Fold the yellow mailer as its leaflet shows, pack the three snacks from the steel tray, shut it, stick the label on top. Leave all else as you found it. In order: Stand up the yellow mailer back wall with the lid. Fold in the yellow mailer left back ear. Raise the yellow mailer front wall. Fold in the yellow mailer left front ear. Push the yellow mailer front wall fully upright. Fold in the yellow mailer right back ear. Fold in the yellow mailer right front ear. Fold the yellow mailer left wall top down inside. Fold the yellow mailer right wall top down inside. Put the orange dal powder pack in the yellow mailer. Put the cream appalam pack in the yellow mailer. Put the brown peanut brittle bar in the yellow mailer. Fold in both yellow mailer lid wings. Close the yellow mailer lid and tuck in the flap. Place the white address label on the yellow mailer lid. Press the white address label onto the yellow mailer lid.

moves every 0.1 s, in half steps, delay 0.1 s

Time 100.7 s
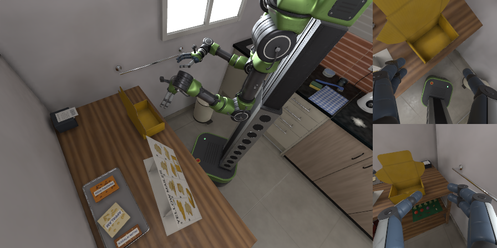C555 R510678499408531474473500596050t500466645i512533647m488533646e629663486 L490677418462592512518495598113t500566646i512435647m488436647e585664389

B482548418
B483546422
B483543426
B484541430
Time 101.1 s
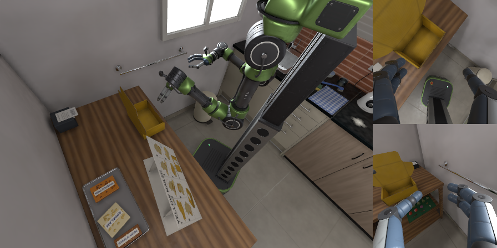C555 R527678501405531496496500600050t500466645i512533647m488533646e640663460 L489677427466592520541495591113t500566646i512435647m488436647e575664377

B485538435
B486535441
B487531447
B489528452
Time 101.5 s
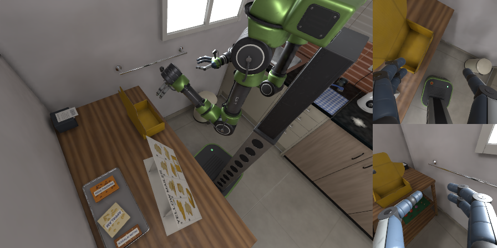C555 R541678500406531514515500599050t500466645i512533647m488533646e645663438 L489677434470592527557495582113t500566646i512435647m488436647e565664368

B490524458
B492520465
B493516473
B495512480
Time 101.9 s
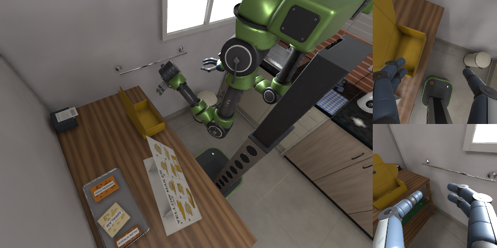C555 R549678497408531526527500596050t500466645i512533647m488533646e645663424 L490678439474592530567495574113t500566646i512435647m488436647e557664364

B496507487
B498503494
hold
hold
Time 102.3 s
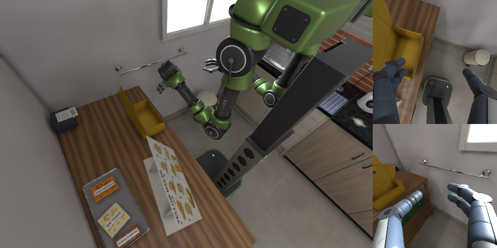C555 R552678496410531529531500595050t500466645i512533647m488533646e645663419 L491678440475592531570495571113t500566646i512435647m488436647e554664363

hold
hold
hold
E501500
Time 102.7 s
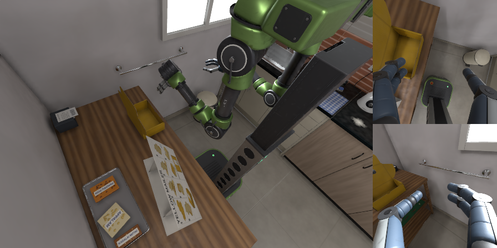C555 R553678497409531529531500595050t500466645i512533647m488533646e645663419 L491678441475592531570495571113t500566646i512435647m488436647e555664363

E515496
E543487
E579477
E611467
